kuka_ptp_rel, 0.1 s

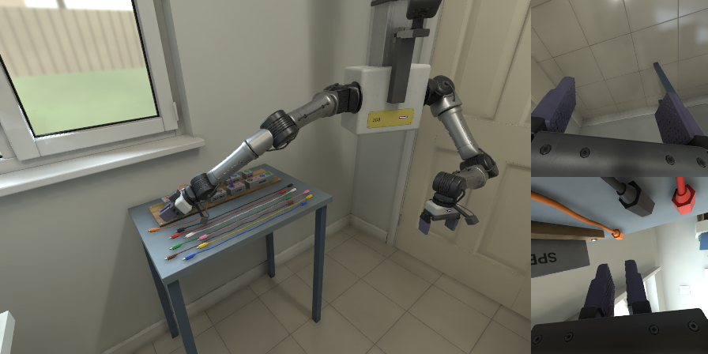R joints 86 48 136 53 18 -5 43, 289 -948 863, 1 -85 -53, 100 1 0, 17. L joints 40 13 -62 95 41 -102 64, 449 8 766, 0 0 -100, 0 -100 0, 94. Torso joints 312. Base. Camera 1133 -693 1371, -90 12 -43, 15 99 -5

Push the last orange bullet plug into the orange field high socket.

R: PTP_REL {A1 1.16, A2 0.51, A3 0.76, A4 0.25, A5 5.45, A6 -0.40, A7 -7.17}
L: PTP_REL {A1 0.10, A2 -0.02, A3 0.08, A4 0.21, A5 0.11, A6 -0.26, A7 0.10}
SET_torso({t1 -2.0})
